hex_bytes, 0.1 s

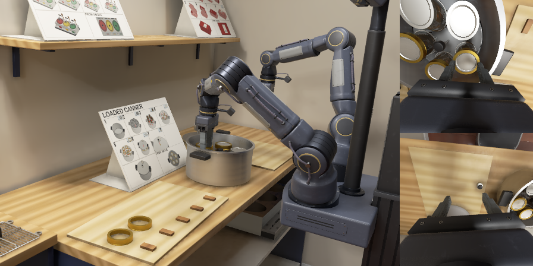R 312 381 1938, 0 100 0, -33 0 -94, 76. L 56 478 1641, 0 100 0, -39 0 -92, 53. Base. Camera 613, 2 25 97, 100 -7 0

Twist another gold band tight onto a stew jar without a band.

80080080080080080050380280583B7FF8017F7855800800800
